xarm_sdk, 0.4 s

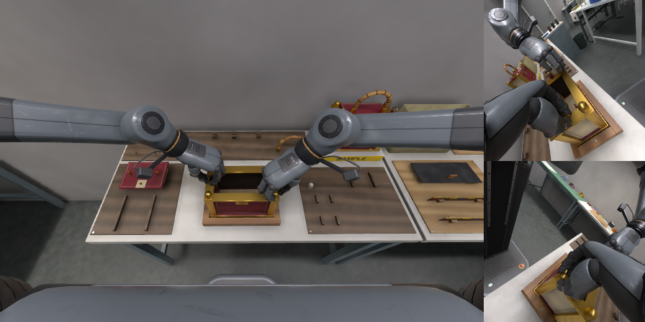R 352 -93 927, 1 0 -100, -31 95 0, 10, tips 16 35 123, 25 62 124, 6 61 124, -13 40 60. L 393 87 927, 0 0 -100, 0 100 0, 0, tips 17 -37 123, 24 -52 124, 6 -53 124, -14 -43 56. Base. Head 0 55. Camera 121 0 1405, 57 0 -82, 0 -100 0
right.set_servo_cartesian([352.3, -93.4, 926.7, -179.8, 0.4, -162.0])
right.set_gripper_position(87)
right.move_thumb(15.8, 35.2, 122.6)
right.move_index(24.9, 62.3, 124.2)
right.move_middle(5.6, 60.8, 124.0)
right.move_ring(-13.2, 40.2, 59.7)
left.set_servo_cartesian([392.6, 87.3, 926.5, -179.8, 0.2, -180.0])
left.set_gripper_position(0)
left.move_thumb(16.8, -37.3, 122.6)
left.move_index(24.0, -52.3, 123.6)
left.move_middle(5.6, -53.1, 124.2)
left.move_ring(-13.6, -43.2, 56.0)
base.move(0.0, 0.0, 0.0)
head.move(-0.1, 55.0)

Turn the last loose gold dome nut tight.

right.set_servo_cartesian([351.2, -92.7, 927.2, -180.1, 0.5, -183.1])
right.set_gripper_position(0)
right.move_thumb(21.6, 64.1, 109.1)
right.move_index(23.9, 47.8, 118.7)
right.move_middle(5.6, 47.4, 117.5)
right.move_ring(-13.2, 40.7, 57.7)
left.set_servo_cartesian([393.9, 88.4, 921.8, -179.9, 0.1, -179.7])
left.move_thumb(25.1, -74.4, 102.5)
left.move_index(22.0, -31.8, 112.5)
left.move_middle(5.6, -34.7, 113.9)
left.move_ring(-13.5, -43.2, 56.0)
head.move(0.1, 55.0)
